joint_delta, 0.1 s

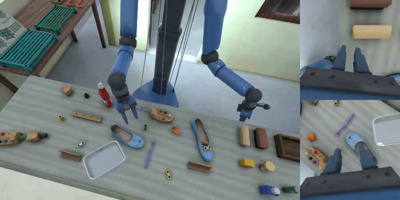R joints -15 29 78 17 -83 145, 653 11 229, 31 39 -87, 78 -62 0, 45. L joints 51 13 86 -9 -86 -145, 365 620 119, 2 28 -96, 100 -7 0, 22. Torso joints 842. Base. Camera 941 180 980, -49 -13 -86, -34 94 5

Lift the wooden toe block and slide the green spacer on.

R491495490493509506497 L471486524517456532536 B500500500
